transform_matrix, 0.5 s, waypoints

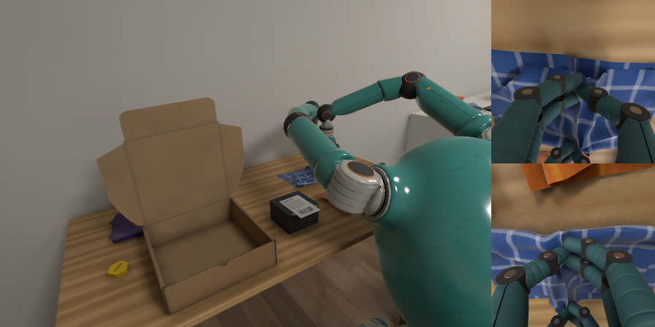R 536 27 855, 0 0 -100, -7 100 0, 0, tips 0 -13 144, 12 -2 144, -12 -3 145. L 647 30 851, -1 0 -100, 5 -100 0, 0, tips 0 13 143, 12 2 144, -12 1 145. Base. Camera -398 628 1362, 89 -25 -39, -30 -95 -9
right matrix: -0.998 -0.067 -0.002 0.536 -0.067 0.998 0.001 0.027 0.002 0.001 -1.000 0.855; gripper: 0.000; thumb: 0.000 -0.013 0.144; index: 0.012 -0.002 0.144; middle: -0.012 -0.003 0.145
left matrix: 0.998 0.055 -0.010 0.647 0.055 -0.998 0.002 0.030 -0.010 -0.003 -1.000 0.851; gripper: 0.000; thumb: 0.000 0.013 0.143; index: 0.012 0.002 0.144; middle: -0.012 0.001 0.145
base: 0.000 0.000 0.000

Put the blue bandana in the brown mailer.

right matrix: -0.998 -0.066 0.003 0.536 -0.066 0.998 -0.004 0.027 -0.003 -0.005 -1.000 0.833; thumb: 0.000 0.009 0.132; index: 0.012 -0.017 0.135; middle: -0.012 -0.022 0.134
left matrix: 0.998 0.055 -0.009 0.648 0.055 -0.998 0.002 0.029 -0.009 -0.003 -1.000 0.830; thumb: 0.000 -0.011 0.131; index: 0.012 0.018 0.135; middle: -0.012 0.019 0.134
